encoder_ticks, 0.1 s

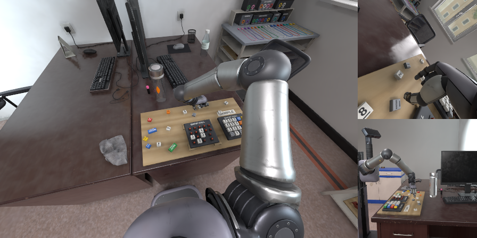R joints 125 20 27 98 89 75 -41, 522 -227 62, 3 -13 -99, 24 -96 13, 23, tips 12 14 104, 12 64 105, 5 36 62, -9 34 55. Torso joints 671. Base. Camera 121 -18 573, 56 -13 -82, -22 -97 0
3475,2278,2358,3166,3059,2898,1581,23,12,14,104,12,64,105,5,36,62,-9,34,55,671,0,0,2048

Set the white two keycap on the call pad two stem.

3407,2263,2336,3071,3004,2848,1537,24,12,14,104,12,64,105,5,36,62,-9,34,55,671,0,0,2048
